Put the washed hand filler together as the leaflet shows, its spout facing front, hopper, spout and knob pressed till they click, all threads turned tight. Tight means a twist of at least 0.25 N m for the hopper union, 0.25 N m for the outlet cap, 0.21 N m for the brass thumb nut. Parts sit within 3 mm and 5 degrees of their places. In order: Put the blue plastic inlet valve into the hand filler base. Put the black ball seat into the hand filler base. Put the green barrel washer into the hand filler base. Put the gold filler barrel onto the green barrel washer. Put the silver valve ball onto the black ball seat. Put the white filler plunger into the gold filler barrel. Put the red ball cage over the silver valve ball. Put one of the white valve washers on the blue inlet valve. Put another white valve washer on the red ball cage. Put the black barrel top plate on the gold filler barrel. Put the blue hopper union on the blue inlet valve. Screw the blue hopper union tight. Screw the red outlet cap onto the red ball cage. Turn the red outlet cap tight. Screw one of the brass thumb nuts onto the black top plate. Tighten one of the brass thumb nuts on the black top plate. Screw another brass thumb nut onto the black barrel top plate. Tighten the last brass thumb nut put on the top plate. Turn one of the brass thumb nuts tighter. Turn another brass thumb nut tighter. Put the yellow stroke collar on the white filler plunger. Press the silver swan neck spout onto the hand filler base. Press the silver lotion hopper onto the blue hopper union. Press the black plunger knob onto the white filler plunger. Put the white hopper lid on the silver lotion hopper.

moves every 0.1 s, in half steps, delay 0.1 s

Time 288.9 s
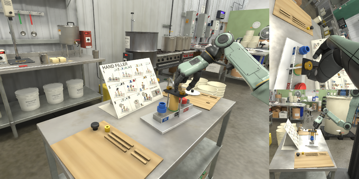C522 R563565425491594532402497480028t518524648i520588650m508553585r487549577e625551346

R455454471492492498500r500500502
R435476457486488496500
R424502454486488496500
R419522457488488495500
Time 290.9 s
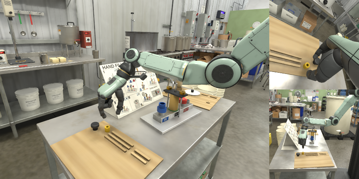C522 R477589396501600500413501450027t519524648i520588650m508552589r487549579e575531371

R484552493501500502500
R497540499
R501524502
hold
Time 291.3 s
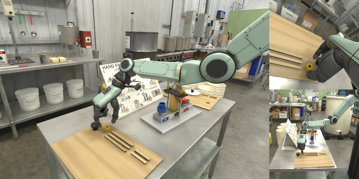C522 R474599395501600500413501450027t519524648i520588650m508552589r487549579e570527372

R501502502
hold
R502502499t501501500
R501514502498500501500t501504500i500497500
R501528502
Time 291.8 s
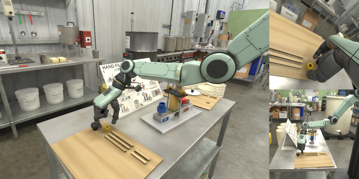C522 R474599395500600500413500450027t519525648i520588650m508552589r487549579e571528372

R499528503t500504500i500496500
R500520500t500503500i500497500
R500510500t500503500i500496500
Rt500503500i500496500
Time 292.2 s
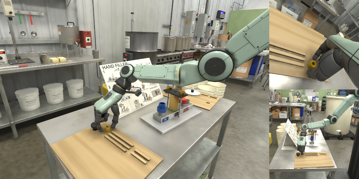C522 R474605395500600499413500450020t520529648i520584650m508552589r487549579e569526374

Rt500503500i500496500
Rt499503500i500496500
Rt499504500i500496500
Rt500504500i501496500
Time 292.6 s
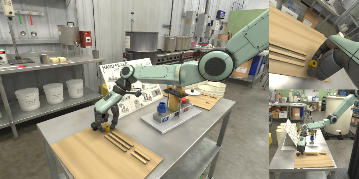C522 R474605395500600499413500450014t520533648i520580650m508552589r487549579e569526374

Rt500504500i500496500
Rt500504500i500496500
Rt500501500i500499500
Rt500502499i500497499
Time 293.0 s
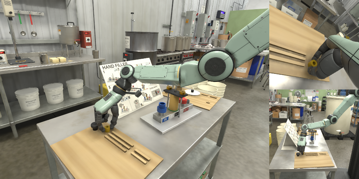C522 R474605395500600499413500450008t519537649i521576650m508552589r487549579e569526374

Rt501506498i501494498m500500497r500500497
Rt501509497i501491497m500500496
R500498500r500500496
R501482502t501509498i501492498m500500496r500500497
